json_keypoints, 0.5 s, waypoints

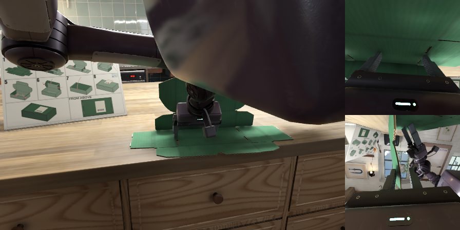R 466 -260 127, 3 100 -4, -98 3 -19, 30. L 463 -69 18, 58 -14 -80, 24 97 0, 99. Base. Camera -106 181 268, 91 -29 -30, -31 -95 -2
{"right": {"points": [462.2, -380.2, 131.2, 491.0, -261.1, 131.6, 441.7, -259.7, 122.2]}, "left": {"points": [394.0, -52.2, 114.6, 477.4, -11.3, 18.0, 449.1, -127.0, 18.1]}, "base": [0.0, 0.0, 0.000]}

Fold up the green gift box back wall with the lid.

{"right": {"points": [488.3, -425.1, 126.5, 538.0, -312.3, 120.2, 482.8, -302.0, 133.4]}, "left": {"points": [413.5, -57.4, 109.6, 478.9, -12.2, 1.8, 451.1, -127.9, 2.1]}, "base": [-0.1, 0.6, 0.000]}
